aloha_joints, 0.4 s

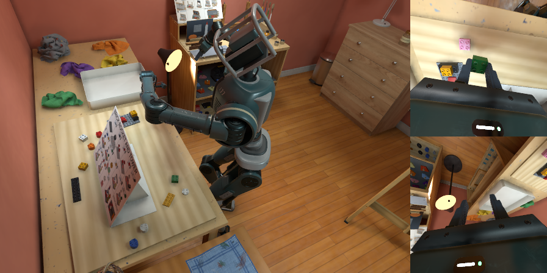R joints 118 106 -84 138 -91 97 -135, 309 -413 288, 47 -12 -88, 25 97 0, 50. L joints 91 0 -98 68 -85 84 -81, 491 -59 121, -1 0 -100, -53 85 1, 31. Torso joints 381. Base. Camera 73 971 1037, 8 -70 -71, -98 -18 7
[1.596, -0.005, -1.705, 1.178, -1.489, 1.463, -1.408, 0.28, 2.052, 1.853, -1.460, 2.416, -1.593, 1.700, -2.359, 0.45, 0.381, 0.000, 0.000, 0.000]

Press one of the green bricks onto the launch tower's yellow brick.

[1.595, -0.009, -1.705, 1.169, -1.488, 1.464, -1.411, 0.01, 2.050, 1.853, -1.464, 2.412, -1.596, 1.697, -2.362, 0.45, 0.381, 0.007, -0.010, 0.015]
